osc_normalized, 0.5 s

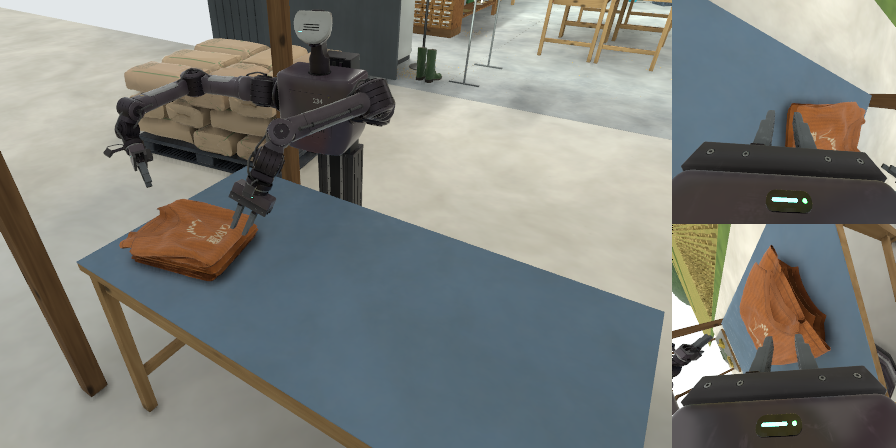R 502 -450 166, 40 65 -65, -36 -54 -76, 30. L 673 63 230, 33 -33 -88, 7 -93 37, 25. Base. Camera 1504 756 962, -74 -36 -57, -43 90 -1

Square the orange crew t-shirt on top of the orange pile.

[-0.261, -0.090, -0.282, 0.416, -0.227, 0.185, 0.45, 0.000, 0.000, 0.000, 0.000, 0.000, 0.000, 0.54, 0.000, 0.000, 0.000]
